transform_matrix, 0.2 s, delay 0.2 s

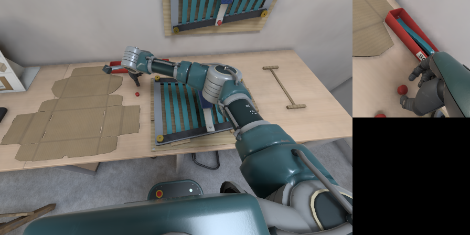R 649 148 25, 0 0 -100, 96 26 0, 19, tips 15 23 125, 15 71 125, 6 43 75, -10 40 66, -22 39 59. Base. Head -6 60. Camera 120 -8 535, 49 -5 -87, -10 -100 0
matrix: -0.265 0.964 -0.001 0.649 0.964 0.265 -0.003 0.148 -0.003 -0.001 -1.000 0.025; gripper: 0.019; thumb: 0.015 0.023 0.125; index: 0.015 0.071 0.125; middle: 0.006 0.043 0.075; ring: -0.010 0.040 0.066; little: -0.022 0.039 0.059
base: 0.000 0.000 0.000
head: -0.100 1.051

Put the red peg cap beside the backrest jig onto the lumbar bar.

matrix: -0.264 0.964 -0.005 0.649 0.964 0.264 -0.001 0.148 0.000 -0.005 -1.000 0.009; gripper: 0.011; thumb: 0.015 0.027 0.124; index: 0.015 0.068 0.125; middle: 0.006 0.044 0.074; ring: -0.010 0.040 0.065; little: -0.021 0.040 0.059
